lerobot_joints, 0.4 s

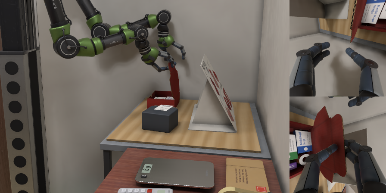R joints -24 6 98 6 -80 18, 620 14 216, 85 24 -47, 50 -11 86, 2, tips 0 -9 143, 12 14 146, -12 6 146. L joints -9 23 87 -5 -113 -5, 671 139 231, 59 -7 -80, -77 22 -59, 40, tips 0 29 146, 12 -28 146, -12 -28 147. Torso joints 818. Base. Camera 510 -1699 468, -1 97 -23, 100 1 0
{"right_j1.pos": -24.3, "right_j2.pos": 6.4, "right_j3.pos": 98.1, "right_j4.pos": 5.7, "right_j5.pos": -80.4, "right_j6.pos": 17.8, "right_grip.pos": 2, "right_thumb_x.pos": 0.0, "right_thumb_y.pos": -8.8, "right_thumb_z.pos": 143.4, "right_index_x.pos": 11.5, "right_index_y.pos": 14.3, "right_index_z.pos": 146.2, "right_middle_x.pos": -11.5, "right_middle_y.pos": 6.3, "right_middle_z.pos": 145.8, "left_j1.pos": -8.9, "left_j2.pos": 23.2, "left_j3.pos": 86.8, "left_j4.pos": -4.7, "left_j5.pos": -113.0, "left_j6.pos": -5.3, "left_grip.pos": 31, "left_thumb_x.pos": 0.0, "left_thumb_y.pos": 29.1, "left_thumb_z.pos": 145.5, "left_index_x.pos": 11.5, "left_index_y.pos": -27.8, "left_index_z.pos": 146.4, "left_middle_x.pos": -11.5, "left_middle_y.pos": -27.5, "left_middle_z.pos": 146.5, "t1.pos": 818.3, "forward.pos": 0.0, "left.pos": 0.0, "turn_left.pos": 0.0}

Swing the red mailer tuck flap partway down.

{"right_j1.pos": -31.0, "right_j2.pos": -2.4, "right_j3.pos": 94.0, "right_j4.pos": -13.3, "right_j5.pos": -50.7, "right_j6.pos": 24.9, "right_grip.pos": 0, "right_thumb_x.pos": 0.0, "right_thumb_y.pos": -1.2, "right_thumb_z.pos": 140.2, "right_index_x.pos": 11.5, "right_index_y.pos": 4.6, "right_index_z.pos": 142.3, "right_middle_x.pos": -11.5, "right_middle_y.pos": -3.9, "right_middle_z.pos": 141.5, "left_j1.pos": -8.9, "left_j2.pos": 23.5, "left_j3.pos": 86.2, "left_j4.pos": -4.7, "left_j5.pos": -112.8, "left_j6.pos": -5.3, "left_grip.pos": 32, "left_thumb_x.pos": 0.0, "left_thumb_y.pos": 29.0, "left_thumb_z.pos": 145.1, "left_index_x.pos": 11.5, "left_index_y.pos": -28.1, "left_index_z.pos": 146.5, "left_middle_x.pos": -11.5, "left_middle_y.pos": -27.7, "left_middle_z.pos": 146.2, "t1.pos": 818.0, "forward.pos": 0.0, "left.pos": 0.1, "turn_left.pos": 0.0}
